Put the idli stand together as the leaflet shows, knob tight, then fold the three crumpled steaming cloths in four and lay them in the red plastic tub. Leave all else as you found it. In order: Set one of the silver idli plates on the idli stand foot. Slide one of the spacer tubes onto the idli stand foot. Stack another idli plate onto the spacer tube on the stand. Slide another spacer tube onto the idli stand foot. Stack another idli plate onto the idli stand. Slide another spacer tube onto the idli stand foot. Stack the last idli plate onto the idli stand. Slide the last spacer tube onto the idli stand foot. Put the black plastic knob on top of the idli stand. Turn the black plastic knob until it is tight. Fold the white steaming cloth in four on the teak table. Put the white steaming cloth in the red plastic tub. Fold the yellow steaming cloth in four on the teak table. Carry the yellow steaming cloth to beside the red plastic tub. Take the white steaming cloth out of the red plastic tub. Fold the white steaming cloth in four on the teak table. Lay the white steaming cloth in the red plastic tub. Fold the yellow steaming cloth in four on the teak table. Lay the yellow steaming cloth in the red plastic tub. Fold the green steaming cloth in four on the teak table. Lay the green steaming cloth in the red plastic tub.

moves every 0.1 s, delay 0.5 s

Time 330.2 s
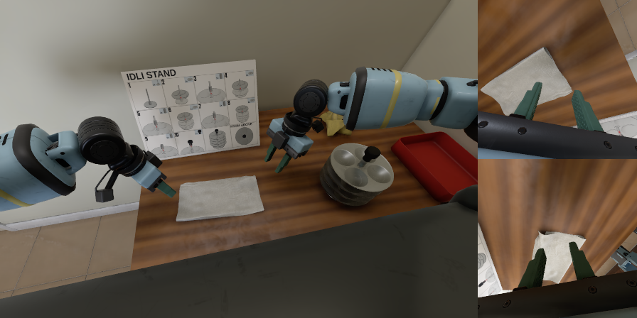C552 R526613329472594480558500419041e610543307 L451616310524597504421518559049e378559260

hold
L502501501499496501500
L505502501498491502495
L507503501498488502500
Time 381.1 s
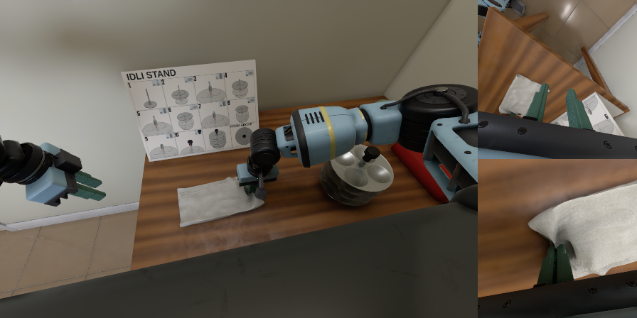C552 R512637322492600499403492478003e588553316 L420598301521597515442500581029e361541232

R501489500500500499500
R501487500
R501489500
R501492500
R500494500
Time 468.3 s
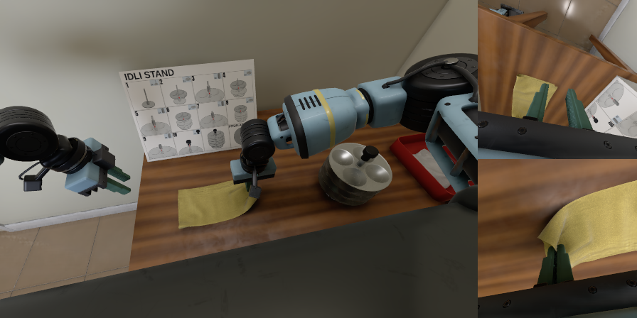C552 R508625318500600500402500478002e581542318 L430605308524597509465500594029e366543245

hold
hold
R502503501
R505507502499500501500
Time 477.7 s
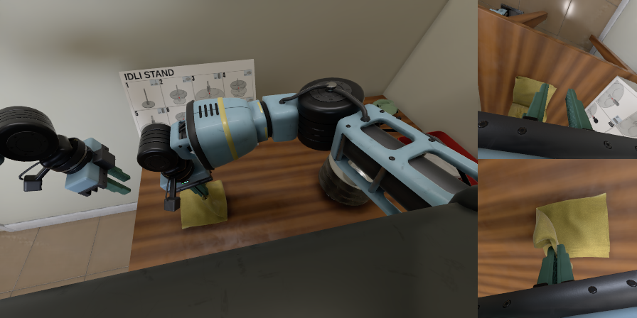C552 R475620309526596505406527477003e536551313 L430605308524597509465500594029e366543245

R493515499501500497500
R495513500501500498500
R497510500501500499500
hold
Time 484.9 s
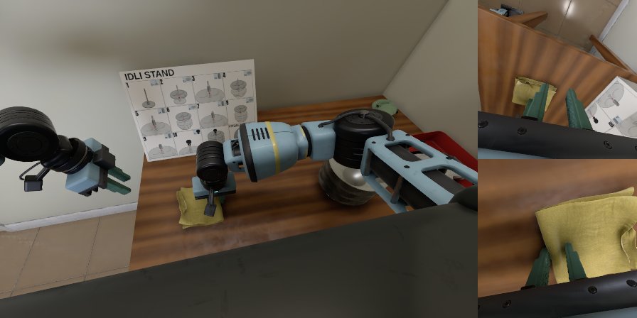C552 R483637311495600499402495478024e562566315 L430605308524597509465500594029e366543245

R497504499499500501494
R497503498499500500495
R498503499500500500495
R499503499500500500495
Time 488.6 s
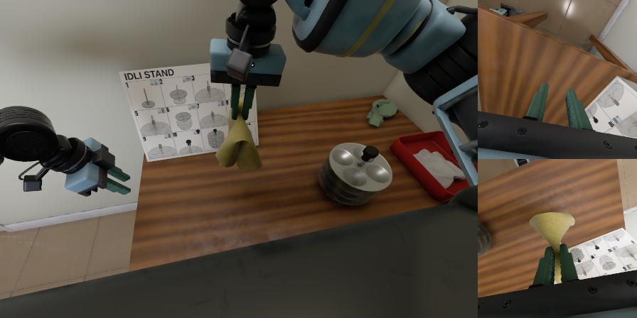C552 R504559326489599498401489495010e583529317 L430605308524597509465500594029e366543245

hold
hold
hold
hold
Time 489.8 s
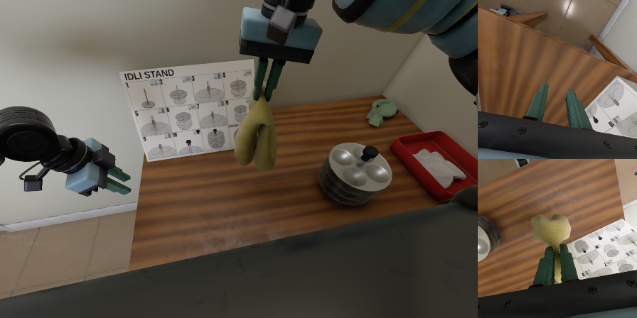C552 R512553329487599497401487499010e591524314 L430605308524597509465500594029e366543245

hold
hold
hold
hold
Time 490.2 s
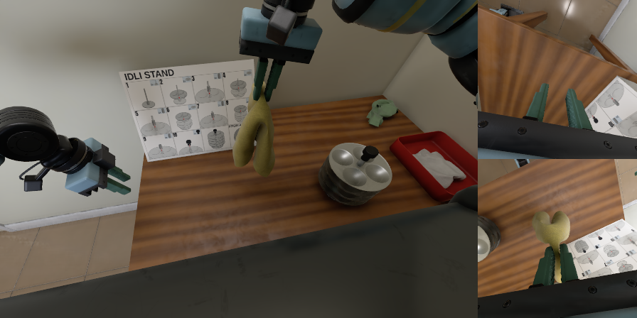C552 R512553329487599497401487499010e591524314 L430605308524597509465500594029e366543245

hold
hold
hold
hold
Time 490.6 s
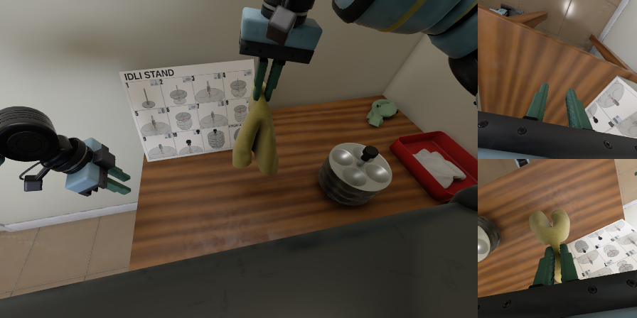C552 R512553329487599497401487499010e591524314 L430605308524597509465500594029e366543245

hold
hold
hold
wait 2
B500497500
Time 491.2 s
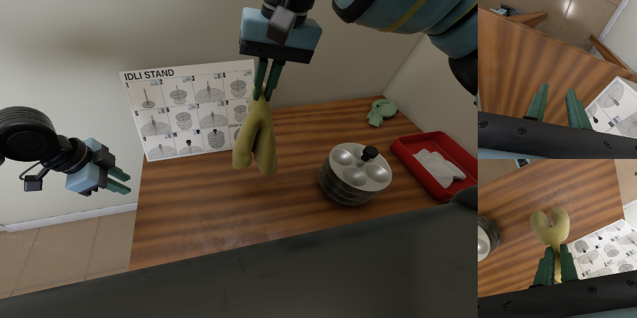C552 R512553329487599497401487499010e591524314 L430605308524597509465500594029e366543245

B501492500
B502486500
B503481500
B504476500
B504473500
B504470501
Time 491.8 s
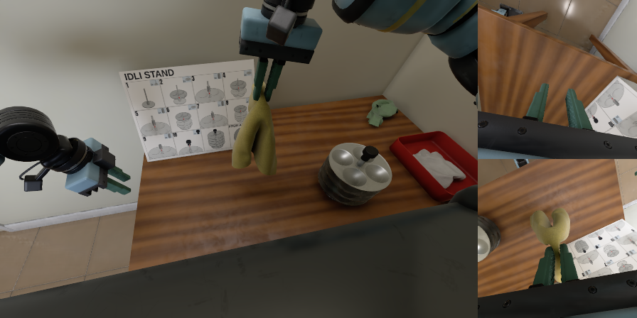C552 R512553329487599497401487499010e592524315 L430605308524597509465500594029e367543246

B505468501
B505465500
B505464500
B505465500
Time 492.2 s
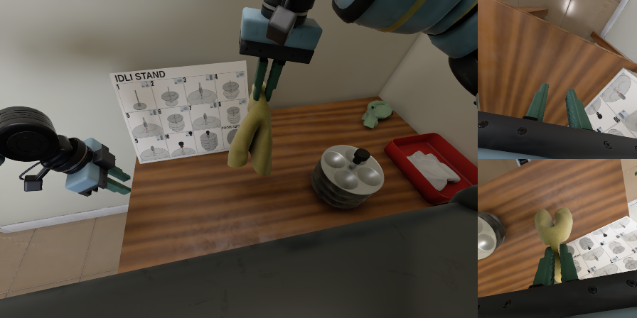C552 R512553329487599497401487499010e593524315 L430605308524597509465500594029e368543246

B505466500
B505467500
B504469501
B504473501
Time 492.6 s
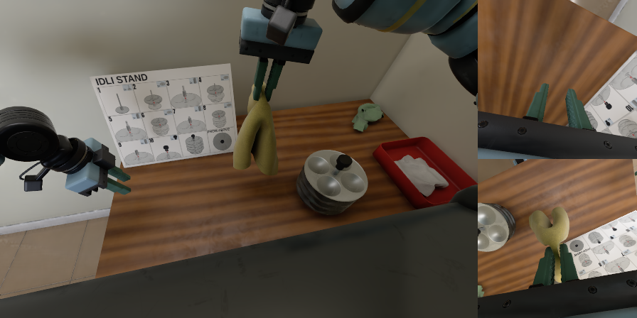C552 R512553329487599497401487499010e593524315 L430605308524597509465500594029e368543246

B504477500
B503481500
B502485500
B501490500
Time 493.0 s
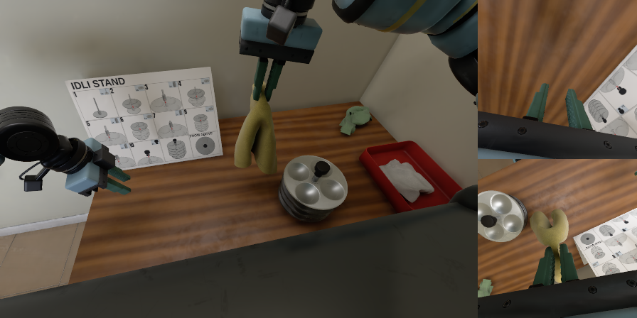C552 R512553329487599497401487499010e592524315 L430605308524597509465500594029e368543246

hold
hold
hold
hold
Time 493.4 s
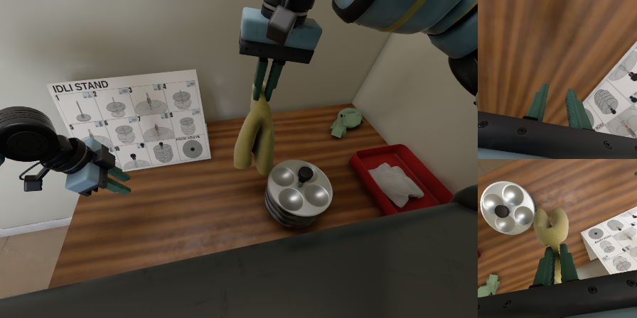C552 R512553329487599497401486499010e591524314 L430605308524597509465500594029e367543245

hold
hold
hold
hold
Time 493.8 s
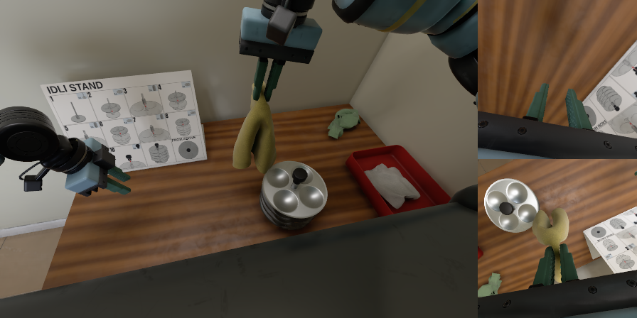C552 R512553329487599497401487499010e591524314 L430605308524597509465500594029e366543245

hold
hold
hold
hold
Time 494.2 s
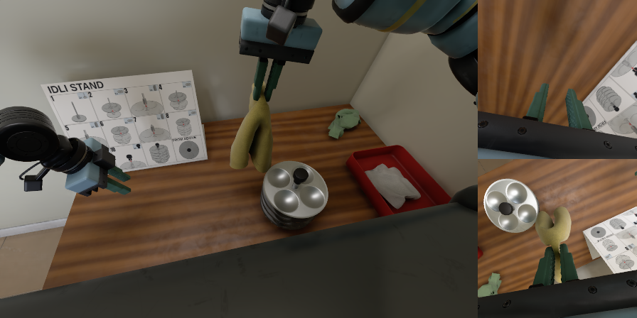C552 R512553329487599497401487499010e591524314 L430605308524597509465500594029e366543245

hold
R502502506501499500500
R504504513501498499500
R506506518502498499500
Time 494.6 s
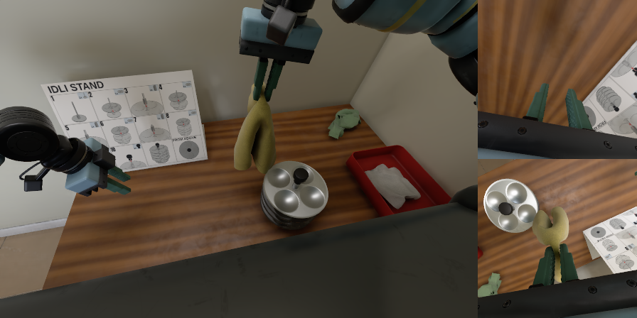C552 R512553329487599497401487499010e591524314 L430605308524597509465500594029e366543245

R507507521503497499500
R508509522503497498500
R509510522503497498500
R508511522503496499500
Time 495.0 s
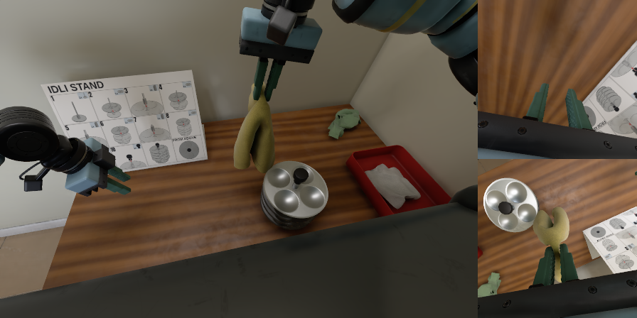C552 R513554331487599498401487497010e591525314 L430605308524597509465500594029e366543245

R508512521503496499500
R508513518503497498500
R508514517503497498500
R508515514502497499500
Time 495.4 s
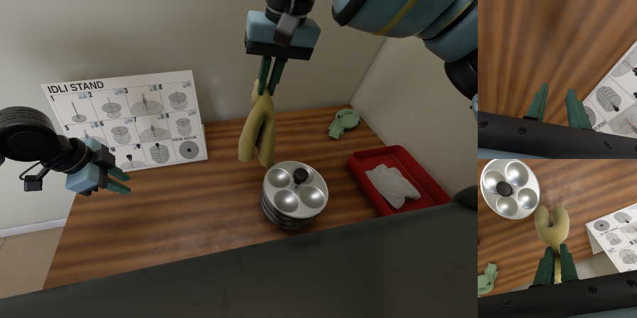C552 R516557340489599501401489493010e591527315 L430605308524597509465500594029e366543245

R508516513501498499500
R507516512
R506519511501499500500
R506521510501499500500e504506499
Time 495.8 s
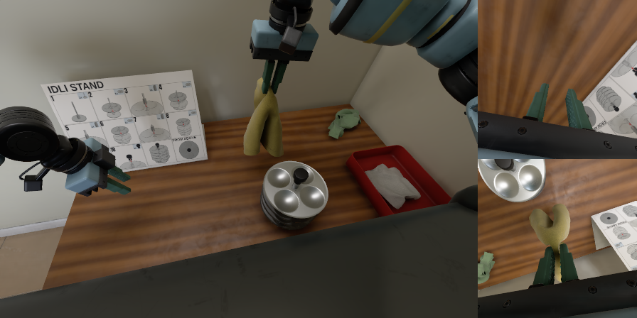C552 R519563349491600504401492487010e592530315 L430605308524597509465500594029e366543245

R505522510500499499500
R505522510
R505524508500499499500
R506524508501499500500
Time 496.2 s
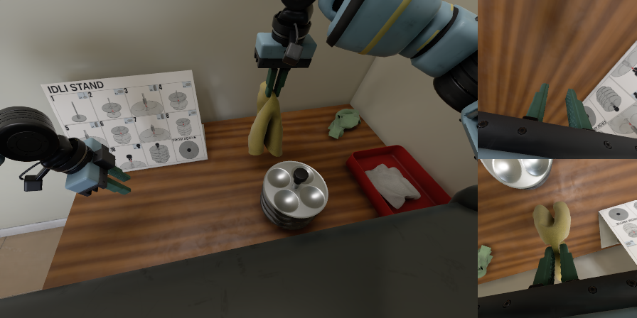C552 R522570354492600505402493484010e593534315 L430605308524597509465500594029e366543245

R507524508501499500500
R508523507500499500500
R508522506
R509522505500499500500
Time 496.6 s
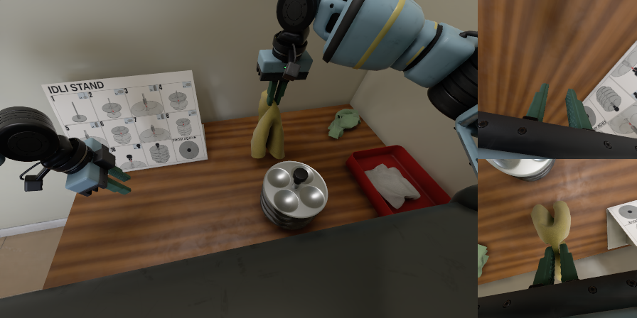C552 R524580359493600505402494483010e593538315 L430605308524597509465500594029e366543245

R510522504500499501500
R511522504500499503500
R511521503500500503500
R512520502500500503500e512507494
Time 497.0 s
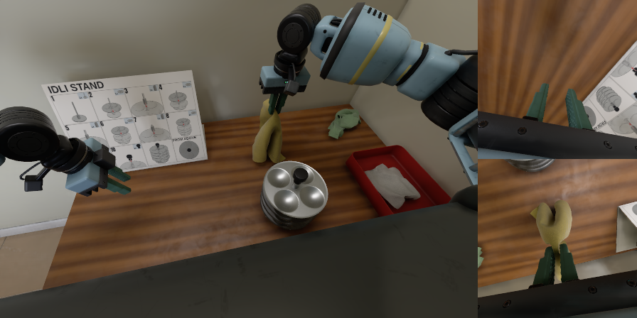C552 R527591362493600506402494481010e595543314 L430605308524597509465500594029e366543245

R513520502499500504500e512506494
R515518502499500504500
R515516503499500504500
R517514503499500505500
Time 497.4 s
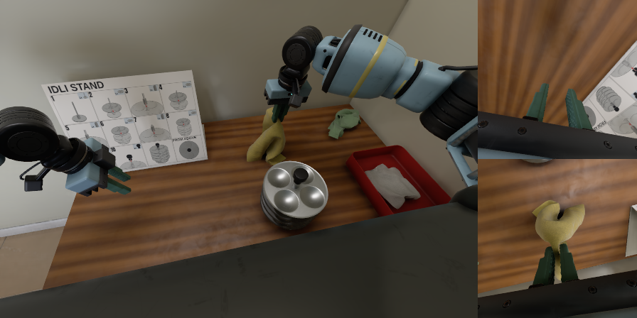C552 R532601364490599505402491480010e599548312 L430605308524597509465500594029e366543245

R519513503499500505500
R520512504500500505500
R520512504499500505500
R520512504499500505500
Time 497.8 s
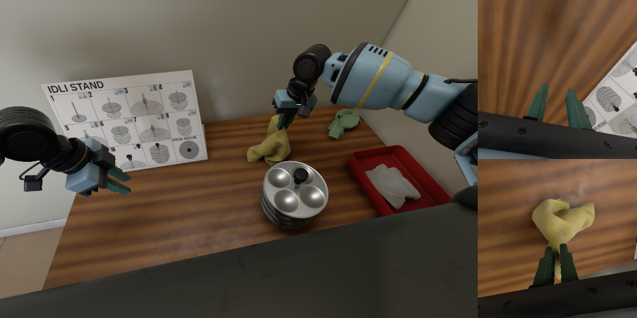C552 R538609365485599504403486480010e604551310 L430605308524597509465500594029e366543245

R520512504499500504500
R519512504499499504500
R519512504499500505500
R520512504500500505500
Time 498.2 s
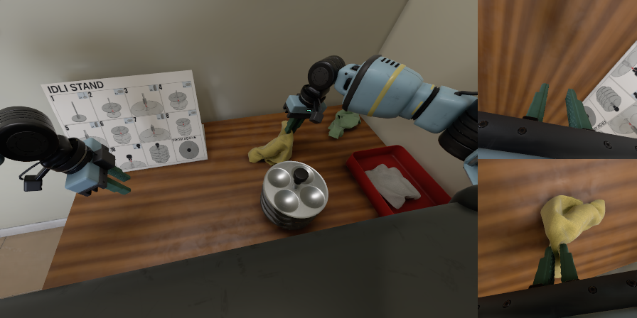C552 R546615367477597503405478480010e609554306 L430605308524597509465500594029e366543245

R520513503500500505500
R519512504499500504500
R519512504499500504500
R519512504499500504500
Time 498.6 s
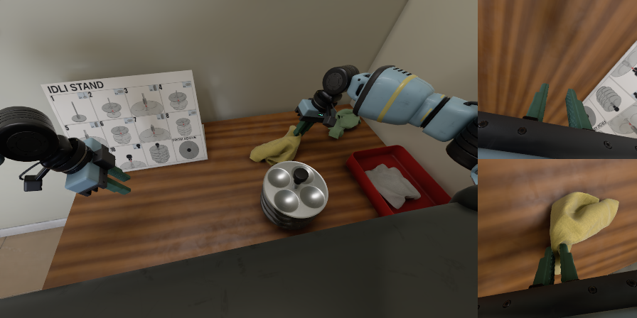C552 R555620368470595500406471480010e613557303 L430605308524597509465500594029e366543245

R519512504500500503500
R517511503500500502500
R516510503499500502500e498501501
R512507502
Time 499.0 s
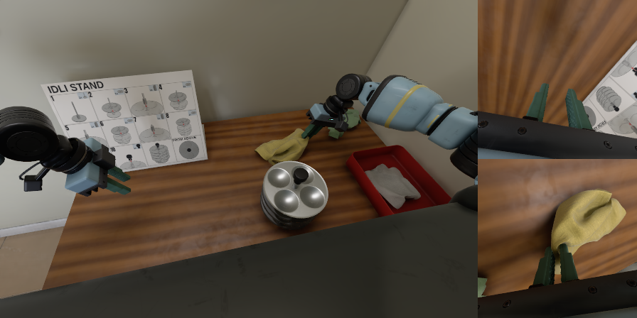C552 R563625370463593499409464480010e614560301 L430605308524597509465500594029e366543245

R508505502500500501500
R505503501
hold
hold
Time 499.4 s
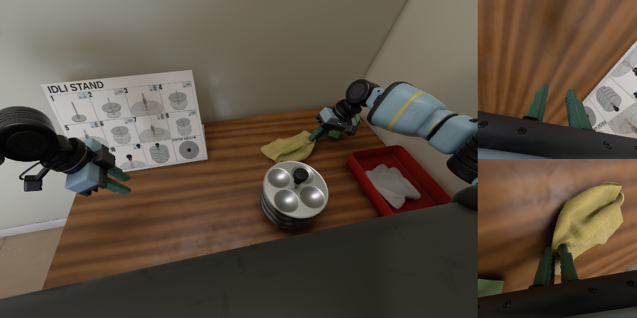C552 R571631372459591498411459481010e614562300 L430605308524597509465500594029e366543245

hold
hold
R502499501500500500518
R503498501
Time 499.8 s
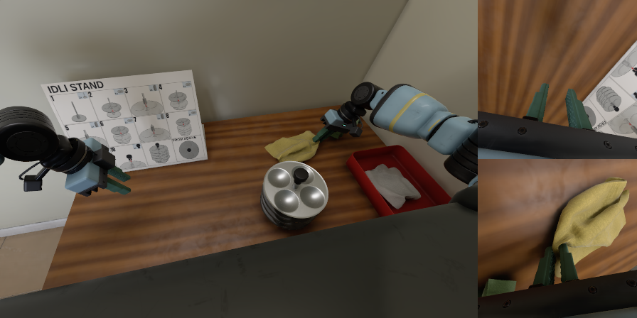C552 R574633372457590498411458481010e614563300 L430605308524597509465500594029e366543245

hold
R501500500
hold
hold
hold
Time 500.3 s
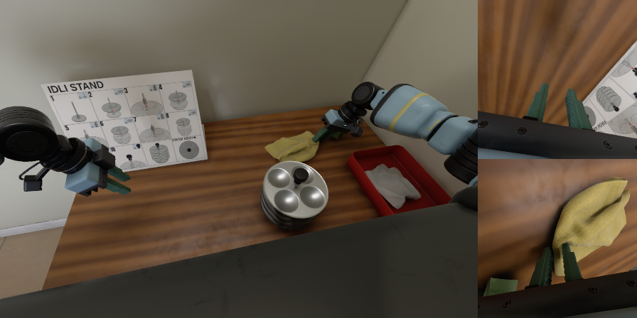C552 R575632373457590498411458481028e614562300 L430605308524597509465500594029e366543245

hold
R503491500
R506481501
R511474501
R514473498500499498500
R520472495500500494500
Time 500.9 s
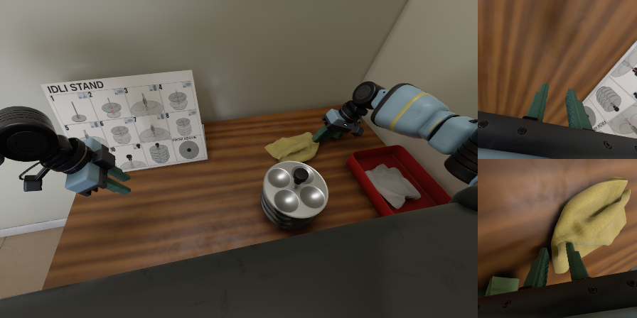C552 R575632373457590498411458481028e614562300 L430605308524597509465500594029e366543245

R525472491501500490500
R529475485501500488500
R531478481501500488503
R533482480500500488500
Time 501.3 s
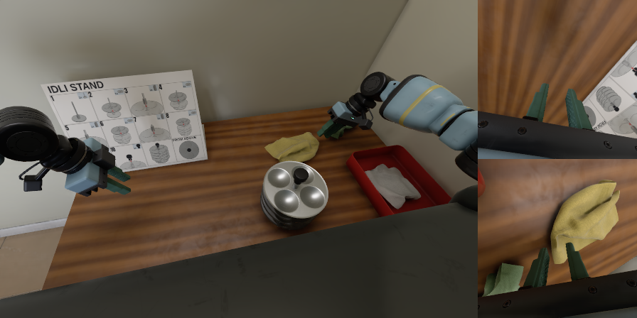C552 R580622373459591498411459480028e618558299 L430605308524597509465500594029e366543245

R533488480500500489500
R532495481500499492500
R531500483500498494500e514492482
R530505483500498496500
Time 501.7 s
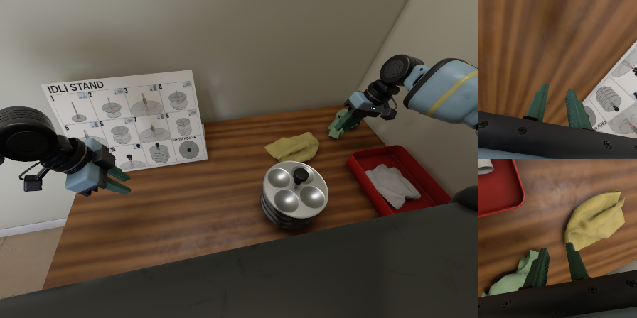C552 R592611367474597500405475480031e627551292 L430605308524597509465500594029e366543245

R530509483500498497500
R531514482499498496500
R531516482499497496500
R528518484500498497500
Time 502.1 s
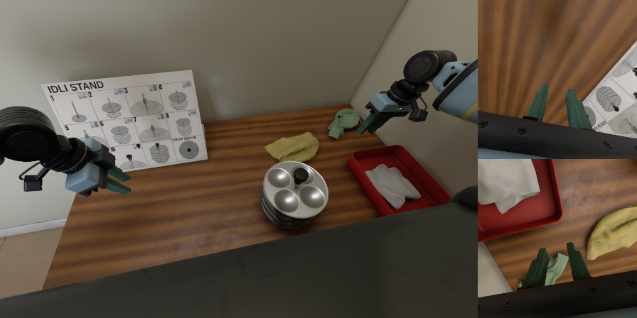C552 R607608359488599500403488478031e634547284 L430605308524597509465500594029e366543245

R525519487500499497500
R520517490500499498500
R514513492500499499500
R507507495500499499500
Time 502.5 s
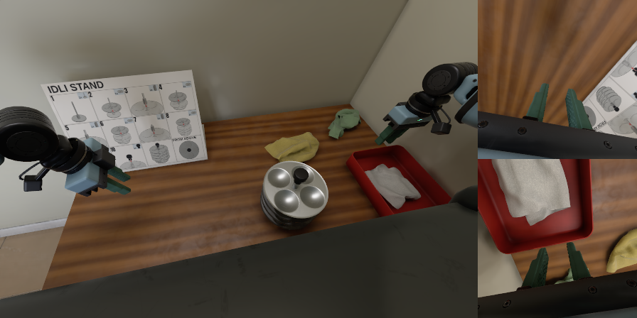C552 R621613351493600499403493475031e639546276 L430605308524597509465500594029e366543245

hold
R500500500
hold
hold
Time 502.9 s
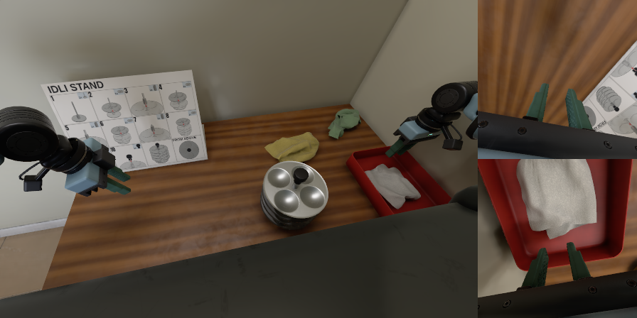C552 R630620346496600500404496473031e641546272 L430605308524597509465500594029e366543245

R500504501500499500500
R500510501500498500500
R500516501500497500500
R500518501500496500500
R500519500500495500500
R500518501500495500500
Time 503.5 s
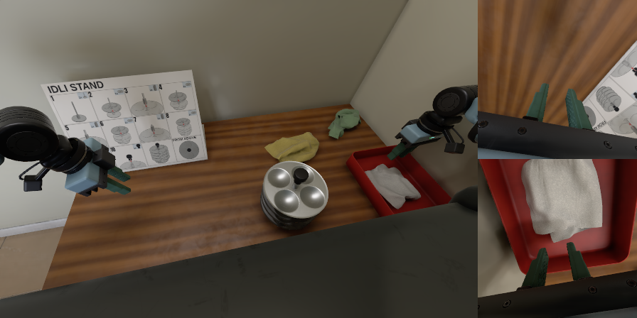C552 R630621346496600500404496473031e641546272 L430605308524597509465500594029e366543245

R501515500500496500500
R500510500
hold
R500501500
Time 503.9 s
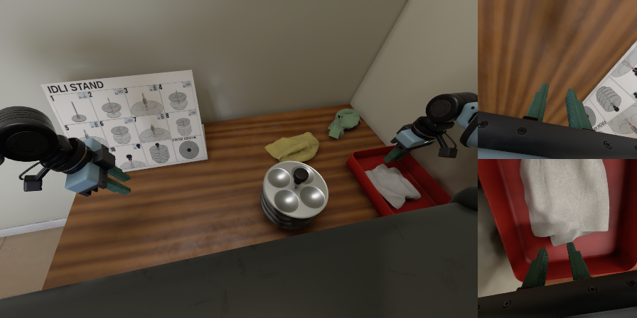C552 R630628346496600499406496467031e640549274 L430605308524597509465500594029e366543245

hold
hold
hold
R500501500
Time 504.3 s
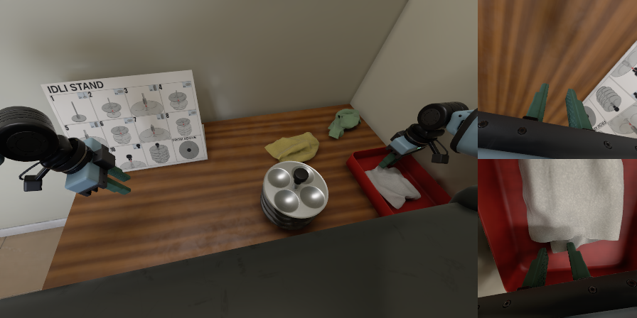C552 R630634346496600499407496463031e639551275 L430605308524597509465500594029e366543245

R500502500
R500502500
R500502500
R500502500
R500502500
R500502500
R500502500
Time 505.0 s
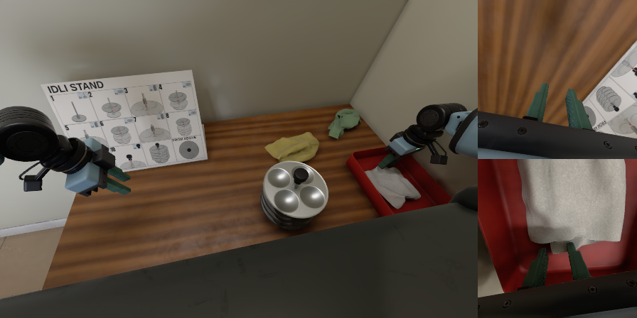C552 R630635346496600499407496463031e639551275 L430605308524597509465500594029e366543245

R500502500
R500501500500500500493
hold
R500500500
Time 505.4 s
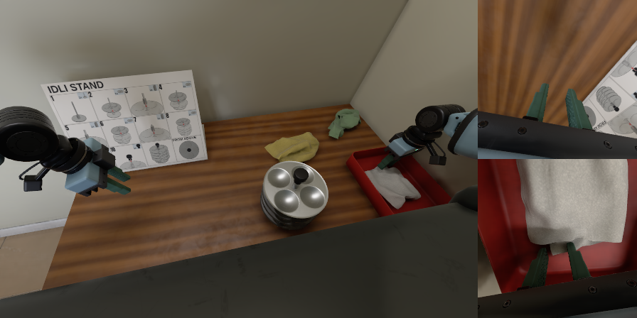C552 R630635346496600499407496463031e639551275 L430605308524597509465500594029e366543245

R500501500
R500502500500500500490
R500502500500500500490
R500502500500500500504
